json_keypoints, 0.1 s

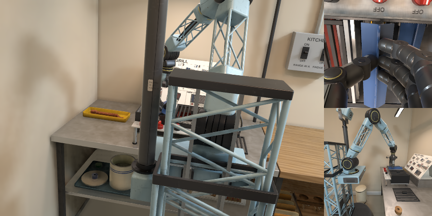R 583 245 183, 1 0 -100, 1 100 0, 0, tips 0 -11 175, 30 9 178, 0 9 178, -30 9 178. Base. Camera -841 68 671, 94 12 -33, 16 -98 8
{"arm": {"points": [581.6, 244.6, 303.4, 582.8, 235.0, 183.3, 583.0, 255.0, 183.4], "thumb": [0.0, -11.4, 175.3], "index": [30.3, 8.7, 177.6], "middle": [0.0, 8.9, 178.1], "ring": [-30.3, 9.2, 178.1]}, "base": [0.0, 0.0, 0.000]}

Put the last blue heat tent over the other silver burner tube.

{"arm": {"points": [581.6, 244.1, 270.5, 583.2, 234.5, 150.5, 583.4, 254.5, 150.6], "thumb": [0.0, 9.3, 164.5], "index": [30.3, -2.7, 172.7], "middle": [0.0, -3.9, 172.3], "ring": [-30.3, -2.7, 173.0]}}
